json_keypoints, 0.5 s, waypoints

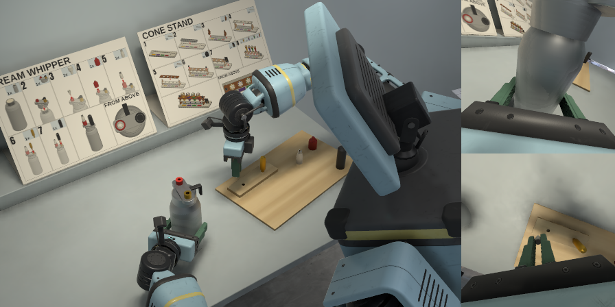R 536 -264 92, 1 0 -100, 19 -98 0, 12. L 582 -51 67, 7 -97 -23, -100 -8 0, 76. Base. Camera 24 937 1227, 31 -71 -64, -92 -39 -2
{"right": {"points": [535.3, -264.5, 211.5, 533.0, -248.6, 91.5, 538.9, -279.7, 91.5]}, "left": {"points": [573.5, 65.7, 94.4, 534.2, -54.4, 67.0, 630.4, -47.0, 66.7]}, "base": [0.0, 0.0, 0.000]}

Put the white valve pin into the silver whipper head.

{"right": {"points": [581.3, -122.4, 352.5, 575.5, -114.2, 232.5, 588.3, -129.6, 232.5]}, "left": {"points": [573.7, 65.5, 94.8, 539.1, -54.1, 67.0, 625.5, -47.6, 66.6]}}
